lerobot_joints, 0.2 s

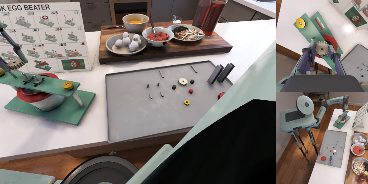R joints -52 113 65 84 67 115 136, 709 47 194, 0 0 -100, 3 -100 0, 38. Torso joints 612. Base. Head -40 50. Camera 215 -49 422, 49 -41 -77, -64 -76 0
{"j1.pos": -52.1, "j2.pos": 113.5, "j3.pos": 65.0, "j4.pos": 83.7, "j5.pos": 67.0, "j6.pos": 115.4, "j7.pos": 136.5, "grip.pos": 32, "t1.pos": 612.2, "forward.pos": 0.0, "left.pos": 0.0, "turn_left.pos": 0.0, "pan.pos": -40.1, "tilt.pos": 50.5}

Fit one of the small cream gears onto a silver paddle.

{"j1.pos": -53.7, "j2.pos": 113.1, "j3.pos": 64.1, "j4.pos": 86.3, "j5.pos": 66.1, "j6.pos": 115.2, "j7.pos": 135.1, "grip.pos": 0, "t1.pos": 612.2, "forward.pos": 0.0, "left.pos": 0.0, "turn_left.pos": 0.0, "pan.pos": -40.1, "tilt.pos": 50.5}
